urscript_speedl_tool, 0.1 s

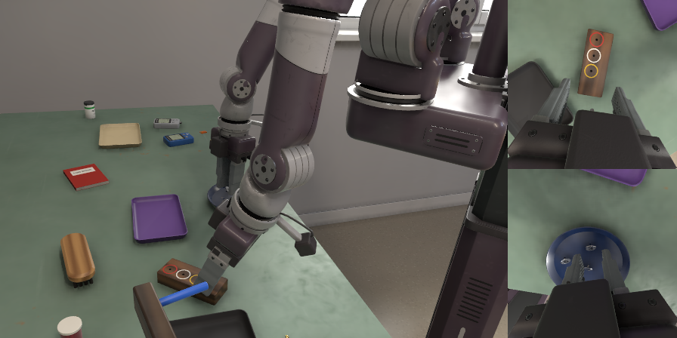R -30 441 821, -5 100 -4, -67 0 74, 31. L -32 431 523, -36 92 18, 43 0 90, 67. Camera 484, 3 44 90, 100 -6 0

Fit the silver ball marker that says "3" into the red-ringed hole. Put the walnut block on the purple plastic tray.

speedl(in_tool([0.003, -0.006, 0.039, 0.02, 0.07, 0.00]), a=5) # right
rq_move(182) # right
speedl(in_tool([-0.015, -0.008, 0.049, -0.03, 0.07, -0.01]), a=5) # left
rq_move(97) # left
